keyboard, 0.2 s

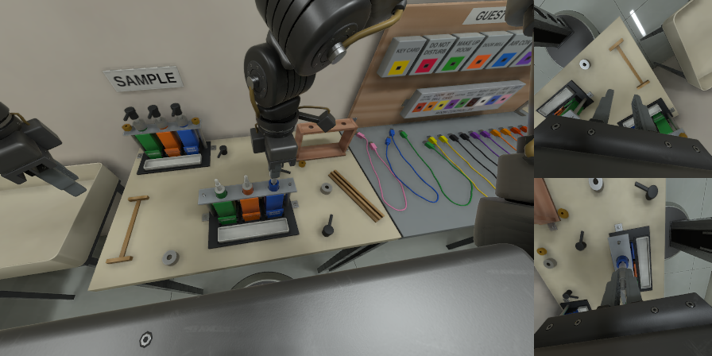R 16 319 253, 0 100 0, 21 0 -98, 11. L -369 278 189, 0 100 0, -76 0 65, 33. Base. Camera 1315, 0 81 58, 100 0 0

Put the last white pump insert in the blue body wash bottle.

R> f11 x3
